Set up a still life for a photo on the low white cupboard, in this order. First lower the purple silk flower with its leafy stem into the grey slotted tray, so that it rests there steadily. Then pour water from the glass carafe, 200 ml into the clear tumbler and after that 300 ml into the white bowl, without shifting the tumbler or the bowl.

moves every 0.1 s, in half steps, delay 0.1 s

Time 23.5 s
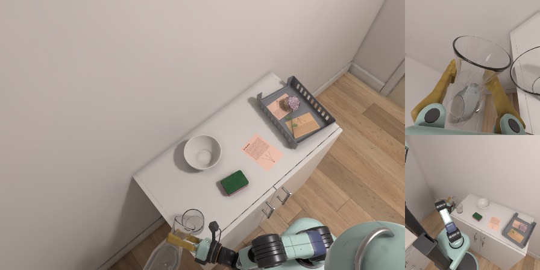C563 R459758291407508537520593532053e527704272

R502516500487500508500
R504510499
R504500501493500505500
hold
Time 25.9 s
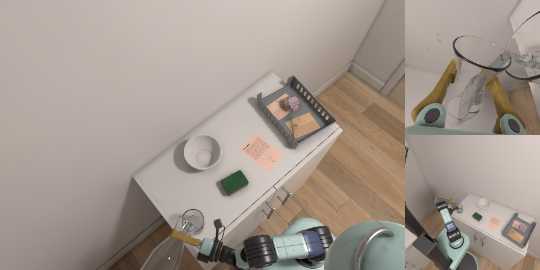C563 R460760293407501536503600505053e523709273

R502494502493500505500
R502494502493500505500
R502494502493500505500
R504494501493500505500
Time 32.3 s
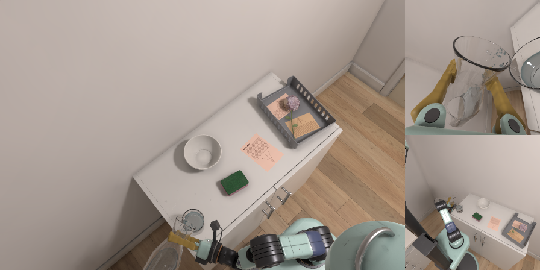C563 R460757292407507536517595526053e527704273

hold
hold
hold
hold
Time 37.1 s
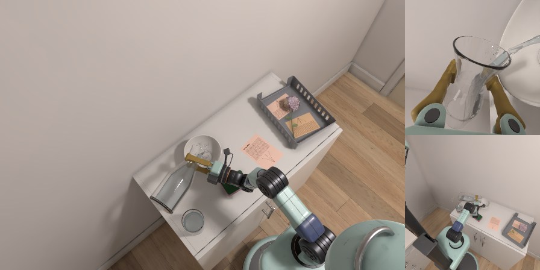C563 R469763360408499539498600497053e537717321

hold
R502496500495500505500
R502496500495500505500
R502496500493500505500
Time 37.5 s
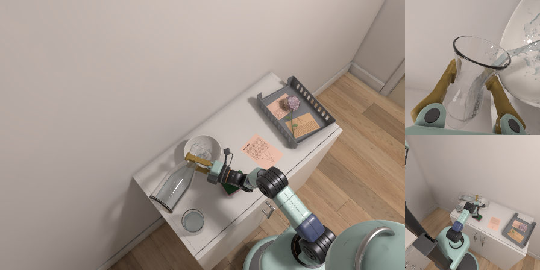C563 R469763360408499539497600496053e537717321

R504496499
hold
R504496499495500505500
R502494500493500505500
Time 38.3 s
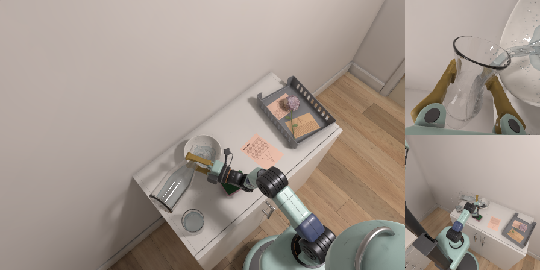C563 R470763360408498539494600492053e537717321

hold
R502496500495500505500
R502496502493500505500
hold
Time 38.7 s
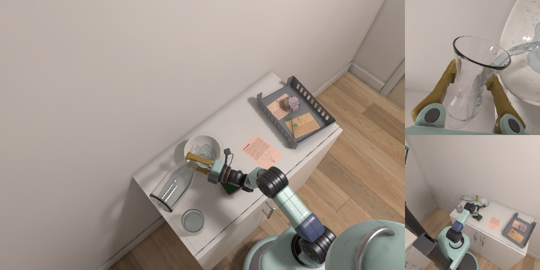C563 R470763360408498539493599490053e537717321

R504494499495500505500
R504494499493500505500
hold
R502496502495502505500
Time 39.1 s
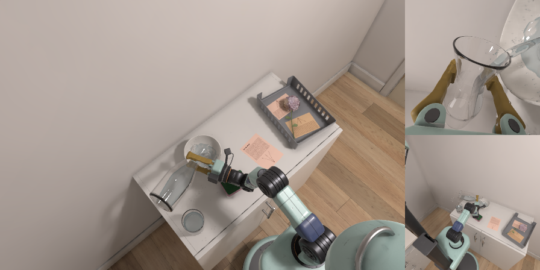C563 R470763360408497539492599488053e537717321

R502496502495502505500
R502496500493500505500
R502496500493498505500
R504496499493500505500
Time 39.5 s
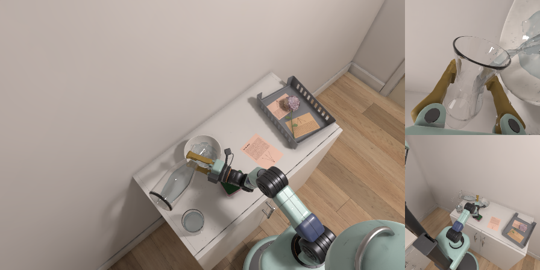C563 R470762361408496539490599486053e537718322

R504496501493500505500
R502494502491500505500
R502494502489500508500
R504494501491500507500
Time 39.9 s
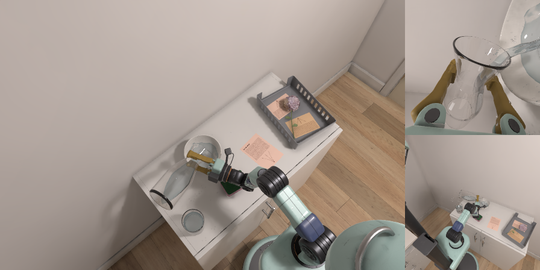C563 R470762361408496539487598482053e537718322

R504494503491500507500
R504494503491500505500
R504494501491500505500
R502494502491500507500
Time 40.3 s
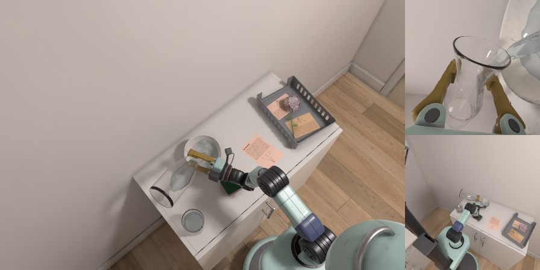C563 R471762362408495540485596477053e538718322

R502494502491500507500
R504494501491500507500
R504492501491500507500
R504494501491500505500
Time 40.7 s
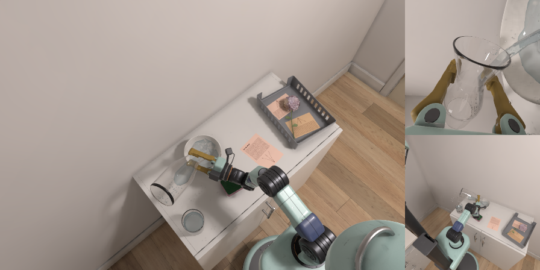C563 R471761362409493540481594473053e538718322

R503494504491500505500
R503494504491500505500
R504494501491500507500
R504494501493500507500
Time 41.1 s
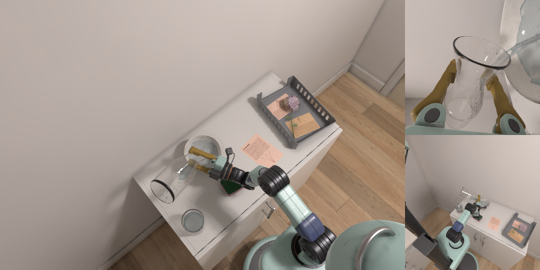C563 R472760363409492540478592468053e538718323

R504496503491500505500
R503496504491500505500
R502496502
R502496500
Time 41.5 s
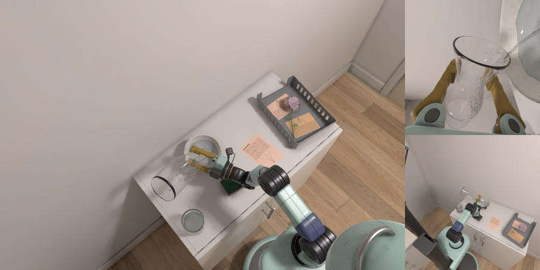C563 R472760363409491540475590464053e538718323

R502496500496500503500
hold
hold
hold
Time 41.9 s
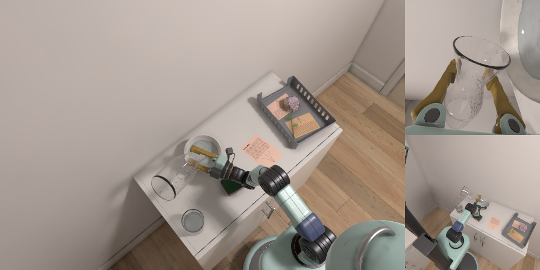C563 R472760364409491541475590464053e538718323

hold
hold
hold
hold
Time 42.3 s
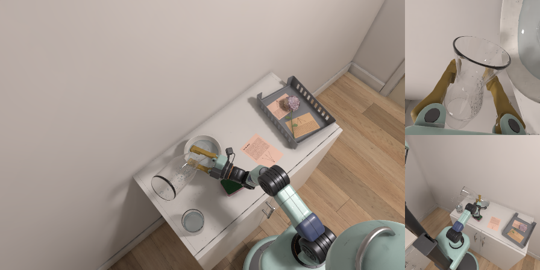C563 R472760364409491541475590464053e538718323

hold
R499498496502500500500
R499498494507500495500
R497498492515500490500
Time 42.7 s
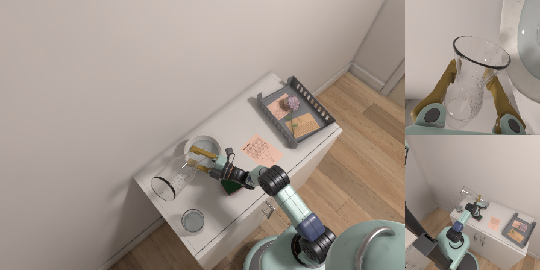C563 R472760363409492540477592467053e538718323

R494498489522500485500
R492496487528500480500
R492490485532500480500
R492482487534500479500
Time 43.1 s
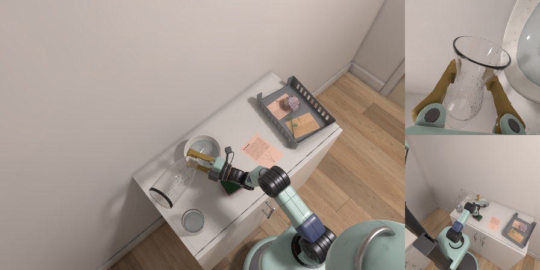C563 R470759360408498539493599489053e538715320

R492476489532500480500
R487470490531500478500
R483468490533498477500
R476466487535498477500
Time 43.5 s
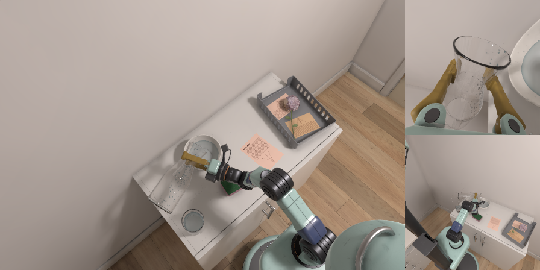C563 R467754358408505539512598517053e538707316

R470464486535500477500
R466464484535500477500
R465466482535498477500
R465466482535498475500
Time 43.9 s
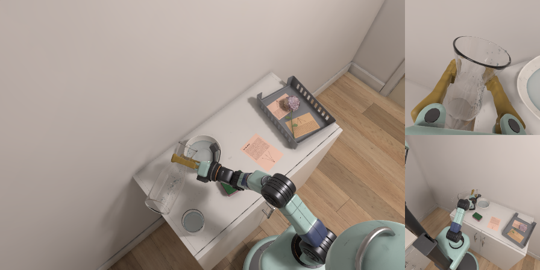C563 R459748355410511542531584545053e538702309

R466466484535498475500
R466466484535498477500
R466468484537498477500
R466472484537498475500
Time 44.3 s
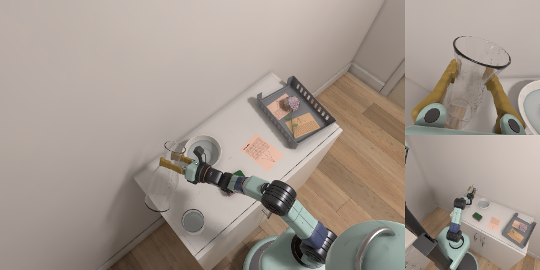C563 R452741353413517546546559566053e536699303

R466476484537500475500
R467482482537500477500
R467490482535498477500
R468498484533498477500
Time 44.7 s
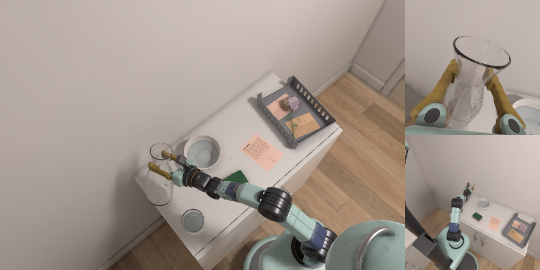C563 R444738349416520551555527579053e533701300

R472506486531498478500
R478516489524498483500
R487520492517498490500
R494522497509500495500
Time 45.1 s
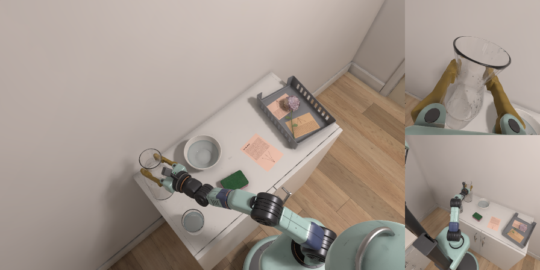C563 R439741347418520554556505583053e528705298

R500520498
R502512498500500498500
R504506497502500498500
R502502500
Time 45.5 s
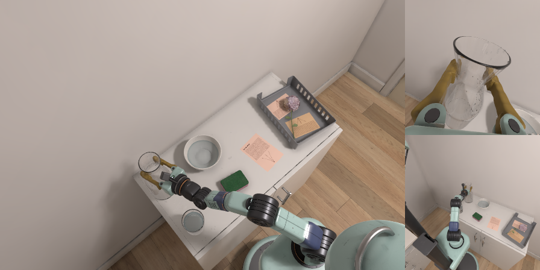C563 R438745347419520555556502583053e527707298

R502502502500500498500
hold
hold
R502498500498500502500
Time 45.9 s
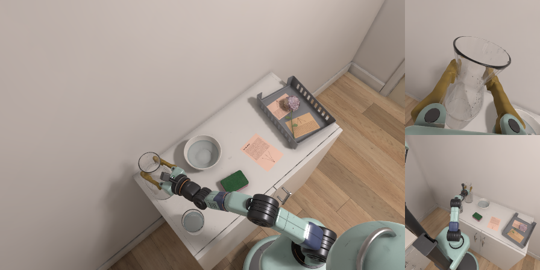C563 R438745347419520555556502583053e527707298

hold
hold
R498498500498500500500
hold
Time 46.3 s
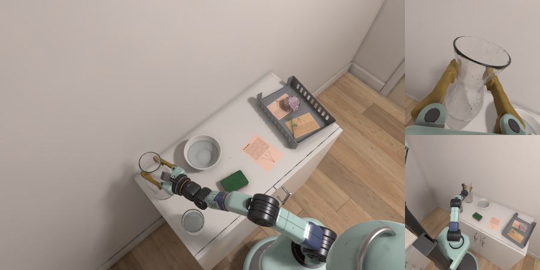C563 R438744347419520555556502583053e527707298

R502498500
hold
hold
R500498500498500500500
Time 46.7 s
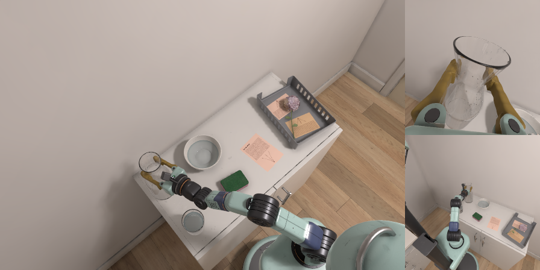C563 R438744347419520555556503583053e527707299

R500500500500500500540
R502500500502500500540
R502500500500500500540
R500500500500500500540
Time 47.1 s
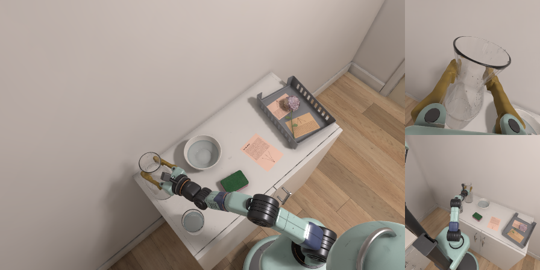C563 R438744347419519555556502583063e527707298

R500500500500500500537
R500500500
R502500500
R507502495502500498500
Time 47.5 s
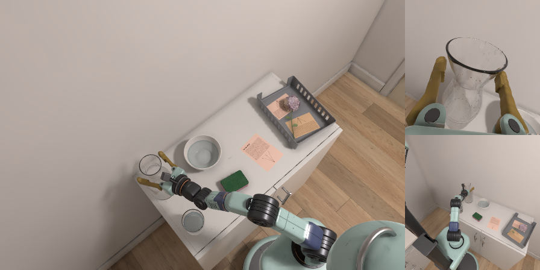C563 R439744347419519555556502583100e527707298

R517504490503500496500
R532502480501500496500
R546500470
R557498462497500494500
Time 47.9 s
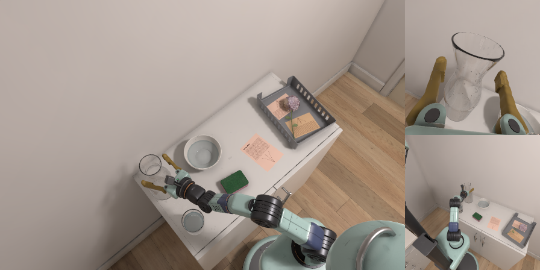C563 R445745343419521555556500583100e530702296

R565494457493500491500
R565492457490500487500
R561492460488500483500
R546492470490502483500
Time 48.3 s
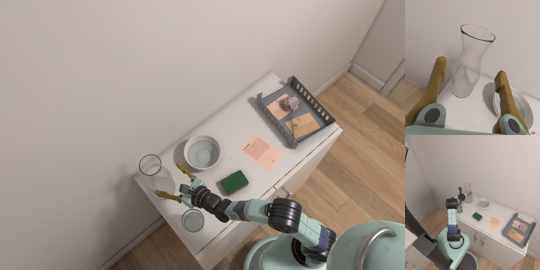C563 R458743334421531553556500583100e541691291

R530494480492500489500
R513498490495500495500
hold
hold
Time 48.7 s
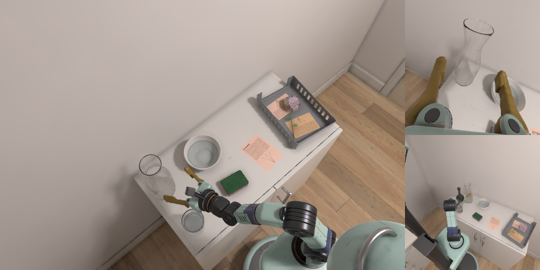C563 R462743331423537552556500583100e546689289

hold
hold
hold
R500502502
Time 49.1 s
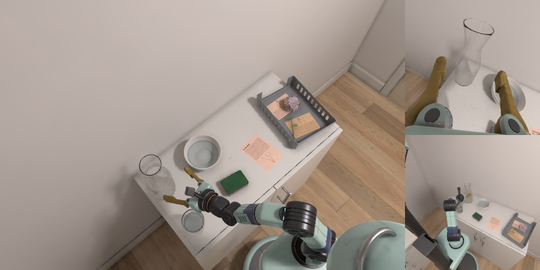C563 R462743331423537552556500583100e546689289

hold
hold
hold
hold
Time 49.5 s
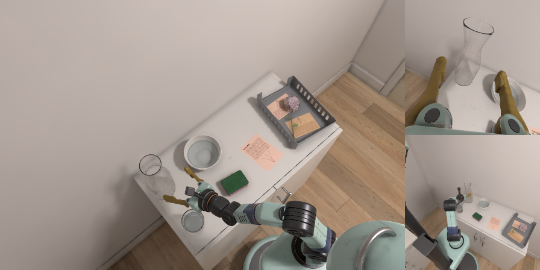C563 R462743331423537552556500583100e545689289

hold
hold
hold
hold
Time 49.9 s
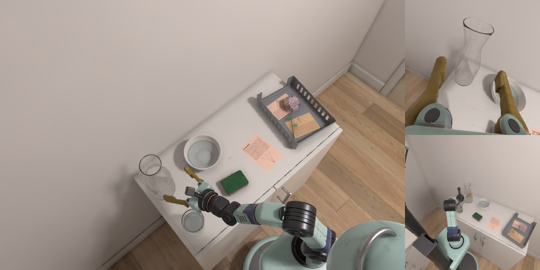C563 R462743331423537552556500583100e545689289

hold
hold
hold
hold
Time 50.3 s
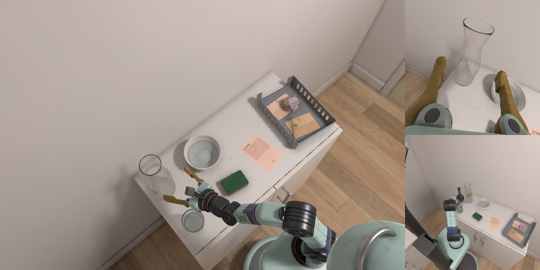C563 R462743331423537552556500583100e545689289

R500500500
hold
hold
hold
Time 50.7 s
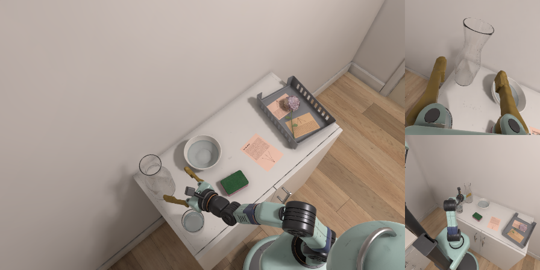C563 R462743331423537552556500583100e545689289

hold
hold
hold
hold
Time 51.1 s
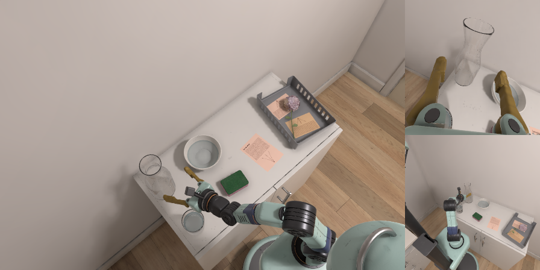C563 R462743331423537552556500583100e545689289

hold
hold
hold
hold
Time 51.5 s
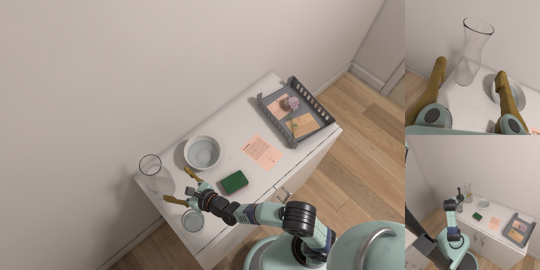C563 R462743331423537552556500583100e545689289

hold
hold
hold
hold
